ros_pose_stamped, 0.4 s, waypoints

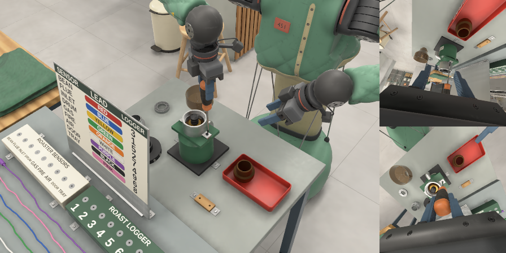R 691 -34 305, -1 0 -100, 52 85 0, 28. L 625 124 240, 7 -71 -70, 99 10 0, 56. Camera 1343 394 989, -55 -42 -72, -56 83 -5
right_pose: {position: {x: 0.6914, y: -0.0340, z: 0.3045}, orientation: {x: -0.271, y: -0.963, z: 0.001, w: 0.003}}
right_gripper: {position: 0.0284}
left_pose: {position: {x: 0.6245, y: 0.1236, z: 0.2403}, orientation: {x: 0.619, y: 0.685, z: -0.257, w: 0.286}}
left_gripper: {position: 0.0557}

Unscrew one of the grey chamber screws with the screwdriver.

right_pose: {position: {x: 0.6907, y: -0.0343, z: 0.3015}, orientation: {x: -0.537, y: -0.844, z: 0.001, w: 0.000}}
right_gripper: {position: 0.0001}
left_pose: {position: {x: 0.6241, y: 0.1239, z: 0.2405}, orientation: {x: 0.619, y: 0.685, z: -0.257, w: 0.286}}
